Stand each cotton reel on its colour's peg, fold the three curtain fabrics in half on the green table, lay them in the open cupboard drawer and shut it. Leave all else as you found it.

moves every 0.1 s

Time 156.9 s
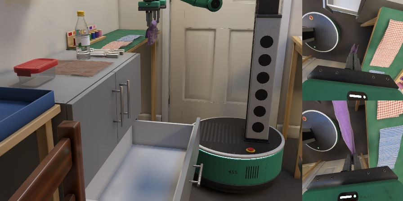C518 R508551776500600500402500520008e596523799 L499551728500600500402500520002e524488638

hold
B498502500
B494508500
B488518500
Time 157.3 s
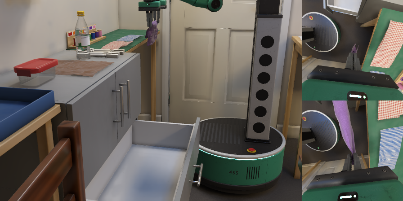C518 R509552775500600500402500520008e596523798 L500551726500600500402500520002e525488637

B482527500
B476535500
B471542500
B467548500
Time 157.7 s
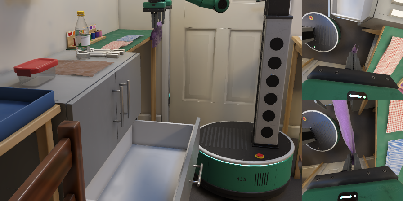C518 R517551756500600500402500520008e603523781 L507551707500600500402500520002e531488620

B464552500
B462554500
B462555500
B463554500
